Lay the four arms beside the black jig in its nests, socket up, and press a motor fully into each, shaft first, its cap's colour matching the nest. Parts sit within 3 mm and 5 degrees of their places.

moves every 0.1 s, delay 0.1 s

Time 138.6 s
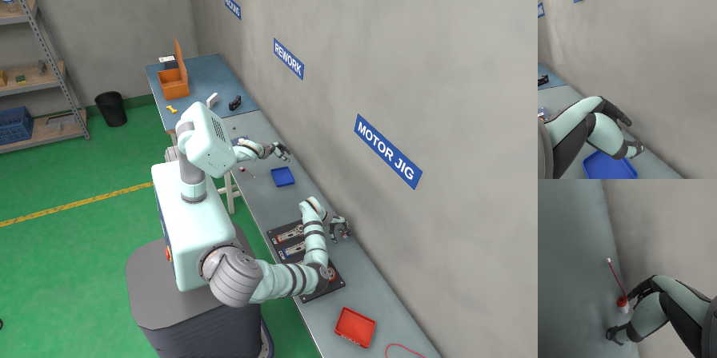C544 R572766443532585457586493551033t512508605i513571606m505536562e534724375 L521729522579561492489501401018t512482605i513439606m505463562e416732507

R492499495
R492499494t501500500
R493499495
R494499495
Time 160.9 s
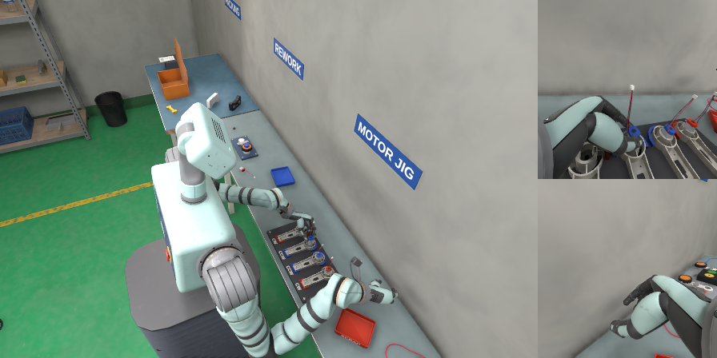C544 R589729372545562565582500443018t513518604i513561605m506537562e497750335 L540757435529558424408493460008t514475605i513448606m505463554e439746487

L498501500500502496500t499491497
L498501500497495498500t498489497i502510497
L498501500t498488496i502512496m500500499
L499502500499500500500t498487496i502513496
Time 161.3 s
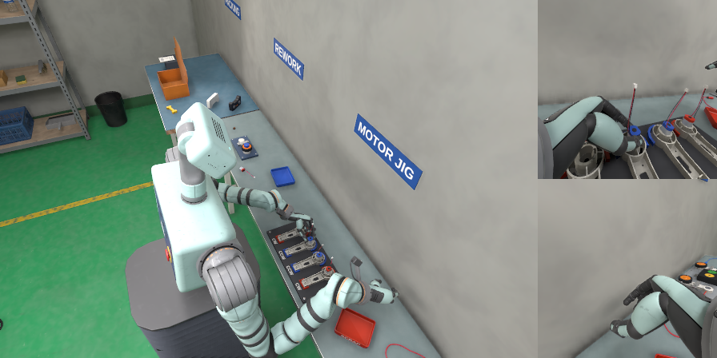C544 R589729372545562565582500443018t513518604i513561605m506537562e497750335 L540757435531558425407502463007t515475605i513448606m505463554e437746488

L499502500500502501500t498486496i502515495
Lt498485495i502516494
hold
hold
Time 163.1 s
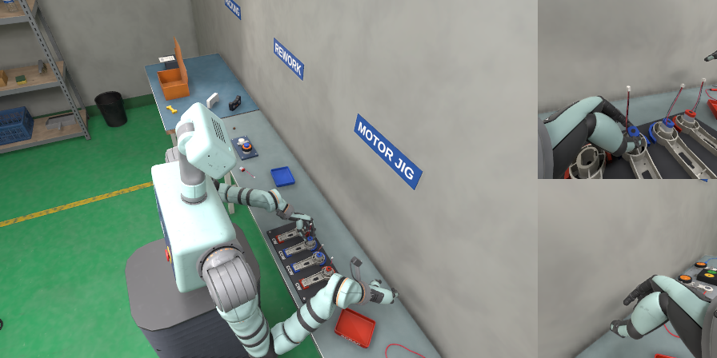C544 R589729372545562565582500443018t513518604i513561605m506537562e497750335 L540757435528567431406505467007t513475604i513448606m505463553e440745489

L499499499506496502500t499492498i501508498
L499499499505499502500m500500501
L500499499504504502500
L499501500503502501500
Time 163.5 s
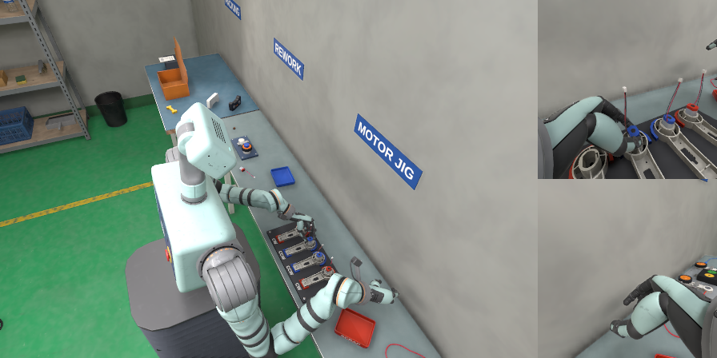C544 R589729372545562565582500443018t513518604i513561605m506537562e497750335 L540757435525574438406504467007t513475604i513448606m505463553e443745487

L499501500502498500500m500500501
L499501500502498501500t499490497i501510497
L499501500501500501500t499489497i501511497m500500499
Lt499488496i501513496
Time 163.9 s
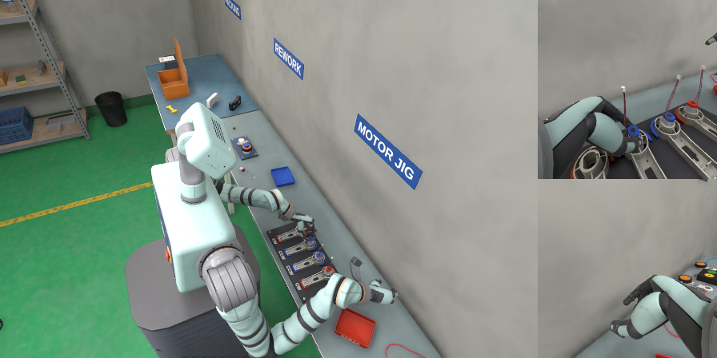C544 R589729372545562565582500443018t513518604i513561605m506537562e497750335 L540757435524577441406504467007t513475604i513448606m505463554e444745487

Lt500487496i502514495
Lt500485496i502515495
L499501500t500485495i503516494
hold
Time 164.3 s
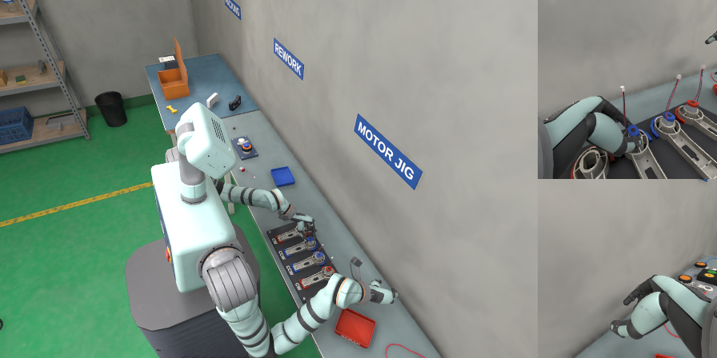C544 R589729372545562565582500443018t513518604i513561605m506537562e497750335 L540757435524577441406504467007t513475604i513448606m505463553e444745487

hold
L499501500t500493498i501508498
Lt499500500i499500500
Lt500501500i499499500
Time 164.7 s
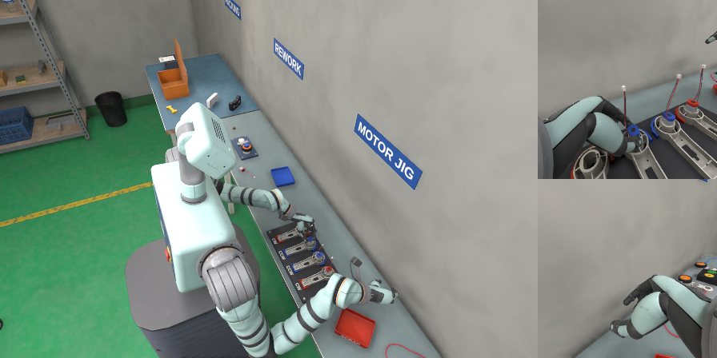C544 R589729372545562565582500443018t513518604i513561605m506537562e497750335 L540757435524577441406504467007t513475604i514448606m505463553e444745487

Lt500502500i499498500
Lt500502500i500498500
Lt500503500i500498500
Lt500507500i500492499m500500502
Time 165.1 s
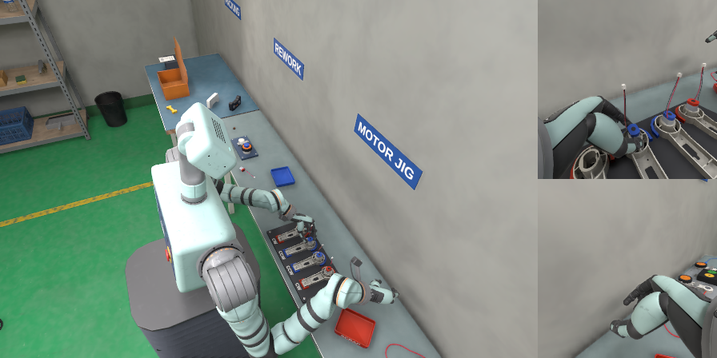C544 R589729372545562565582500443018t513518604i513561605m506537562e497750335 L540758435523577441406504467011t513477604i513445606m505463553e444745487

Lt499506500i499494499m500501506
Lt499503500m500502506
Lm500501506
Lm500500504
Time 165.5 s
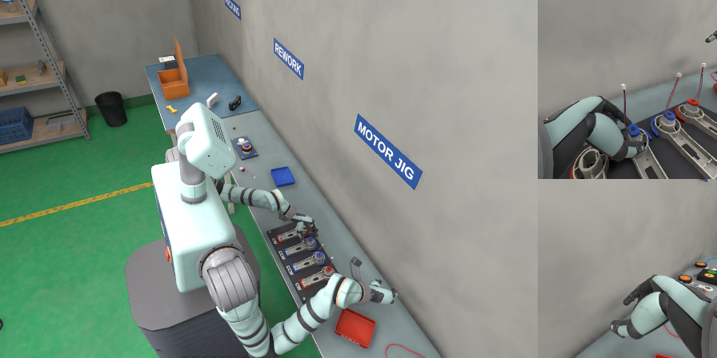C544 R589729372545562565582500443018t513518604i513561605m506537562e497750335 L540758435523577441406504467018t513483604i513439605m505464559e444745487

Lm500500502
Lm500499501
Lm500499501
hold
L498495503t500501500i500499500
L496487508
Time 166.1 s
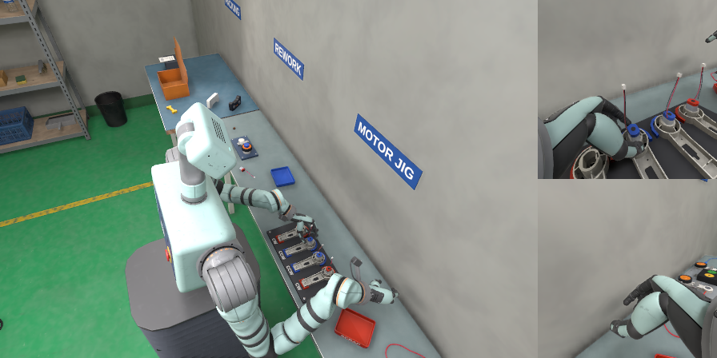C544 R589729372545562565582500443018t513518604i513561605m506537562e497750335 L540758435523577441406504467019t512482604i512439605m505463562e444745487

L494480513
L492475518501500500500
L487475526503498503500
L481481536507495507500
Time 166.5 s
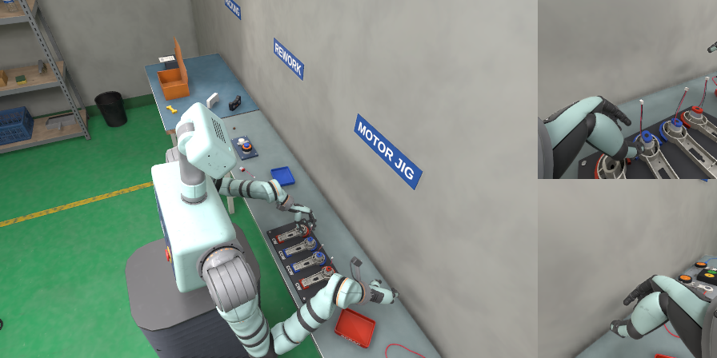C544 R589729372545562565582500443018t513518604i513561605m506537562e497750335 L537749442523578442406503467020t512483604i512438605m505463562e444743492

L476488544511494510500
L473493549514492512500
L472495551515491513500
L471496551515492514500
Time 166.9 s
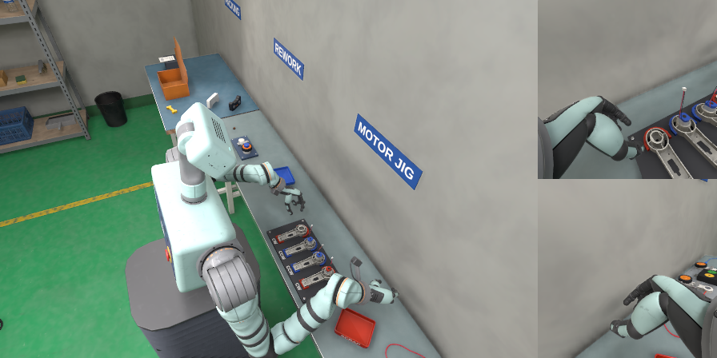C544 R589729372545562565582500443018t513518604i513561605m506537562e497750335 L526745462516589458410496457020t512483604i512438605m505463562e440736504

L471496551516492514500
L472496552517492513500
L472496551517493513500
L471497551517493513500
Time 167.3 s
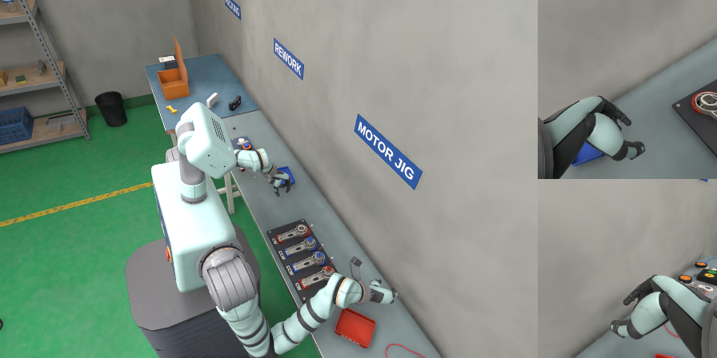C544 R589729372545562565582500443018t513518604i513561605m506537562e497750335 L513744485501598482417491445020t512483604i512438605m505463562e433724516

L470497551517493513500
L468497549517494513500
L466497548518494512500
L465497547518495512500
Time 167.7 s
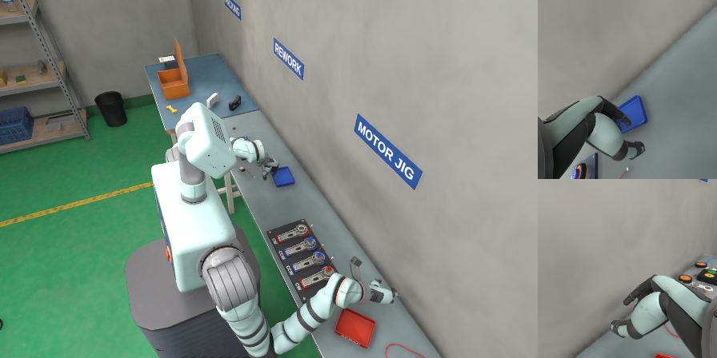C544 R589729372545562565582500443018t513518604i513561605m506537562e497750335 L499743508483598506424491435020t512483604i512438605m505463562e425710524

L463497546518496512500
L461498544519496512500e475477502
L464502540518496511500
L469509534515497509500
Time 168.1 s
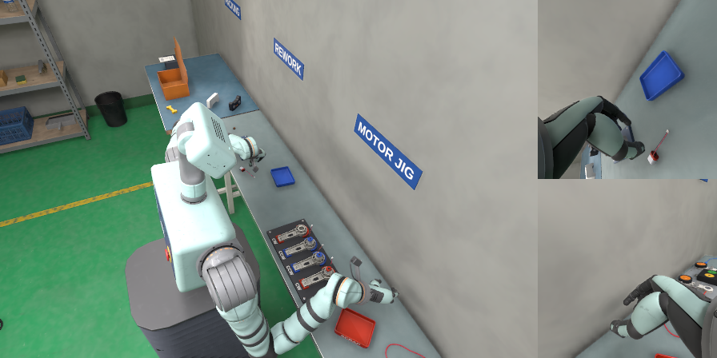C544 R589729372545562565582500443018t513518604i513561605m506537562e497750335 L483742528466589529430497429020t512483604i512438605m505463562e413698527

L479513523510498507500
L490514510
L497511502
L499506499
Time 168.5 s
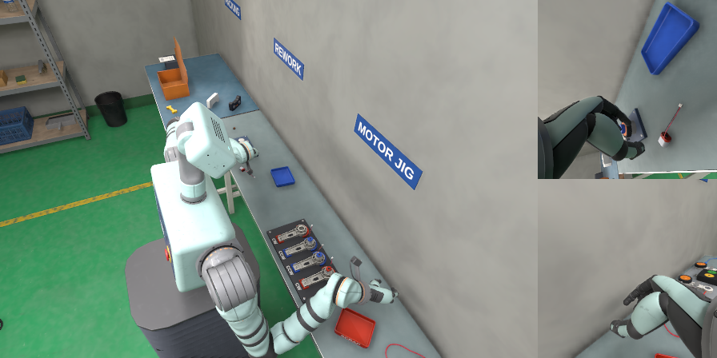C544 R589729372545562565582500443018t513518604i513561605m506537562e497750335 L476748537458582538432499427020t512483604i512438605m505463562e408696526

L500502498
hold
hold
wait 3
L497507501
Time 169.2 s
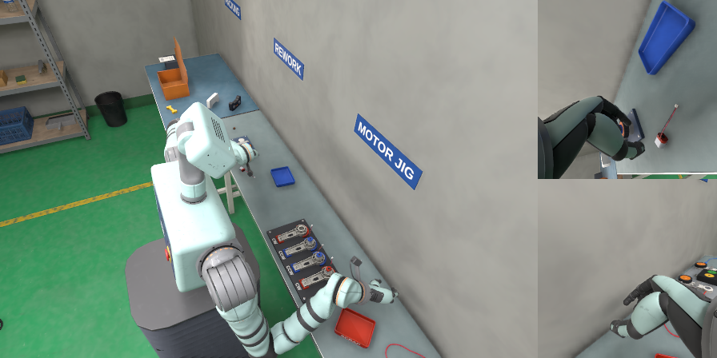C544 R589729372545562565582500443018t513518604i513561605m506537562e497750335 L476749537458582539432500427020t512483604i512438605m505463562e408697525

L495516503501500500500
L493523504
L491527504501499500500
L491524505
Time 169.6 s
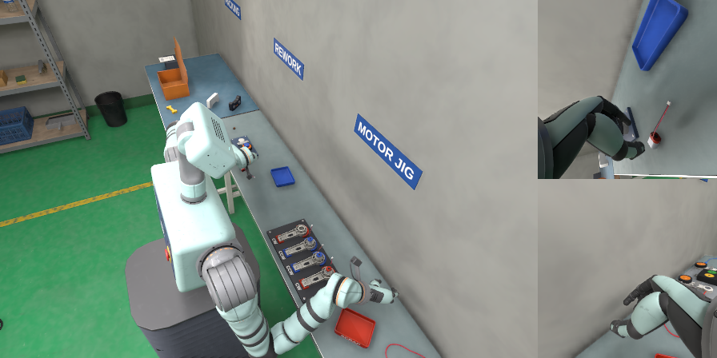C544 R589729372545562565582500443018t513518604i513561605m506537562e497750335 L474756538458582539432500427020t512483604i512438605m505463562e407700524

L492518506
L493513504
L494508503
L497503501
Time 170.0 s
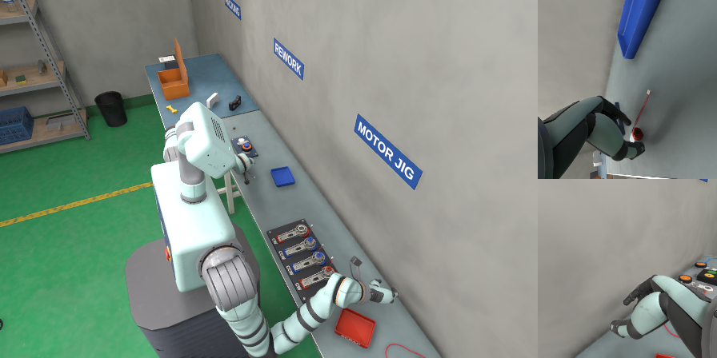C544 R589729372545562565582500443018t513518604i513561605m506537562e497750335 L471766541458582539432500426020t512483604i512438605m505463562e405703523

L499500500
hold
hold
Lt500495500i500505500
hold
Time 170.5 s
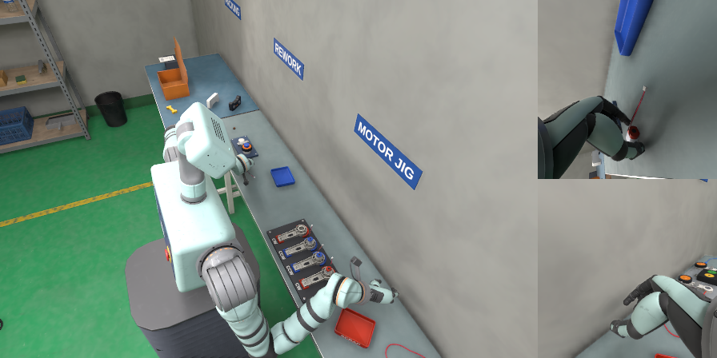C544 R589729372545562565582500443018t513518604i513561605m506537562e497750335 L470767541458582539432500426020t512483604i512438605m505463562e405702523

Li500505500
Lt501496500i500506500
Lt501496500i501506500
Lt501496500i501506500
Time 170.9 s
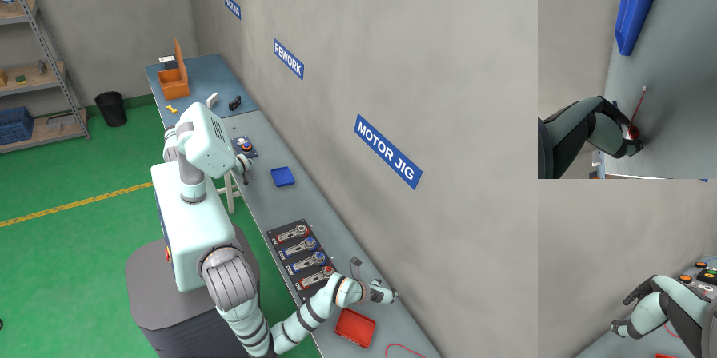C544 R589729372545562565582500443018t513518604i513561605m506537562e497750335 L470767541458582539432500426013t512478604i512444606m505463562e405702523

Lt501496500i501506500
Lt500496500i500507500
Lt500498499i500505498
Lt501493498i502510497m500500499
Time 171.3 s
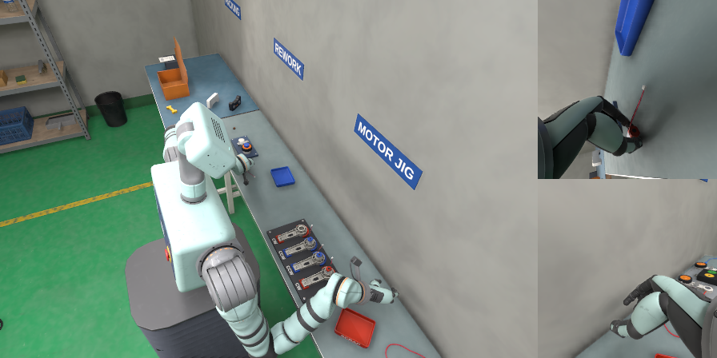C544 R589729372545562565582500443018t513518604i513561605m506537562e497750335 L470767541458582539432501426008t512476605i513447607m505463562e405702523

Lt501487496i502514494m500500497
Lt501490497i502510497
Lt501489497i502510496m500500497
Lt501493498i501506498m500500497
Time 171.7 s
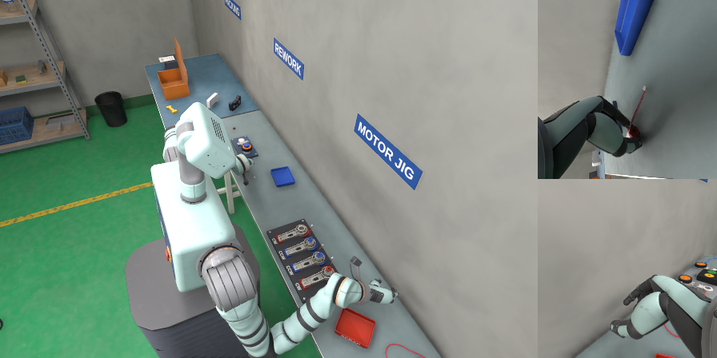C544 R589729372545562565582500443018t513518604i513561605m506537562e497750335 L470767541458582539432500426007t512476604i513449605m505463560e405702523

hold
Lt501494499i501505499m500500497
hold
Lm500500498
L500497499t501491498i501508498m500500498
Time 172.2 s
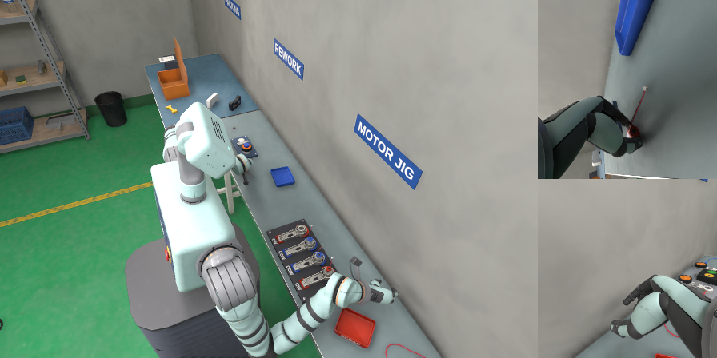C544 R589729372545562565582500443018t513518604i513561605m506537562e497750335 L470767541458582539432500426008t513476604i513448605m506463556e405702523

L501489498t501490497i501509497
L503479496499500499500t501492498i501508498m500499498e501487505
L508472487495501497500t501494498i501506498
L516469476489501494500m499500500
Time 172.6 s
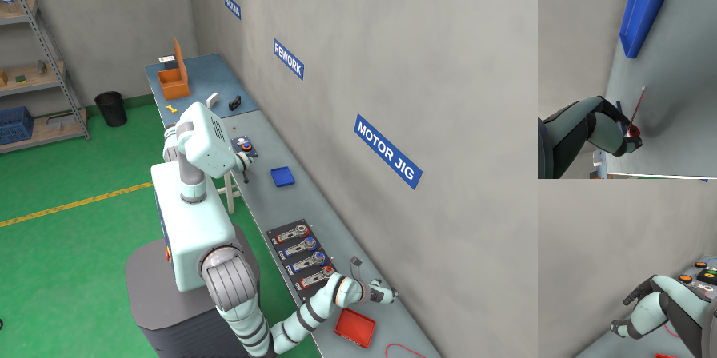C544 R589729372545562565582500443018t513518604i513561605m506537562e497750335 L471763541458582539432500426008t513476604i513448605m506463554e405700524

L524476465482502491500t501493498i501507498m500500501
L530485457476502488500t500491498i501509498m500501500
L533489452474502486500t500490497i501510497m500500499
L534490451473503486500t500489497i501511496
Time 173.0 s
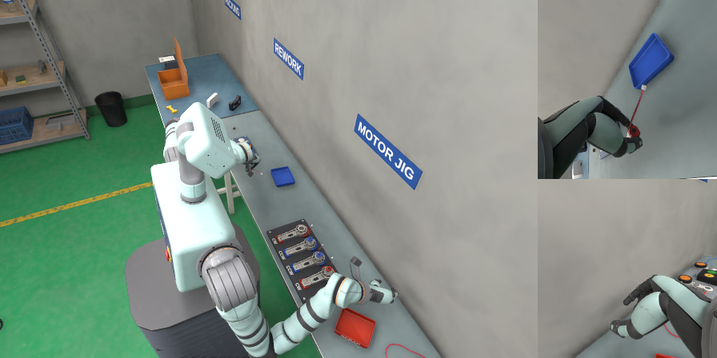C544 R589729372545562565582500443018t513518604i513561605m506537562e497750335 L481753526471594517430491429008t513476604i513448606m505462554e407697525

L534491451473503486500t501487496i502513495
L534492451473503486500
L535492451473503486500
L535492451473503486500
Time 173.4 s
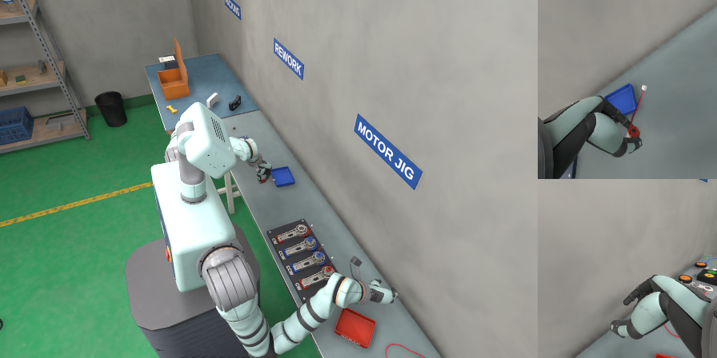C544 R589729372545562565582500443018t513518604i513561605m506537562e497750335 L497750503491597479424479438007t513475604i513449605m505462553e413705524

L534493451473503486500
L534493451473502486500e517540480
L535493451473502487500e520542475
L535493450474502487500e522540471
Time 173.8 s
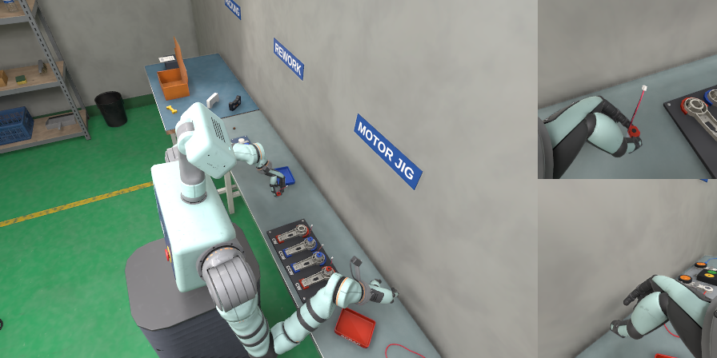C544 R589729372545562565582500443018t513518604i513561605m506537562e497750335 L513747481507582443417473451007t513475604i513449605m505462553e420719519

L535494450474502487500e522538467
L534497452475503488500e522536464
L528507459479502490500
L521517469484501493500
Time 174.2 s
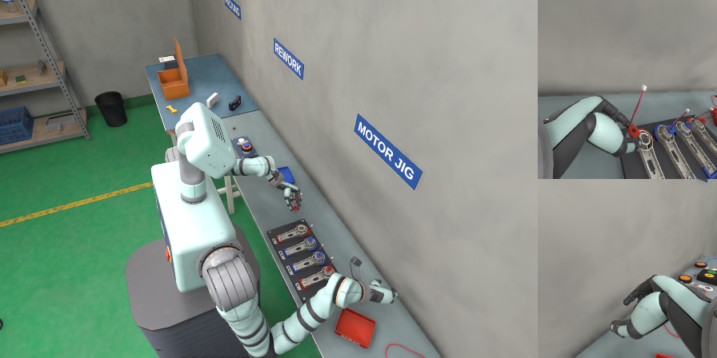C544 R589729372545562565582500443018t513518604i513561605m506537562e497750335 L528744459516552416410473466007t513475604i513449605m505462553e430735505

L511519483491500496500
L503516494
L499510499t501489497i501510497
L499505500t501493498i501506498
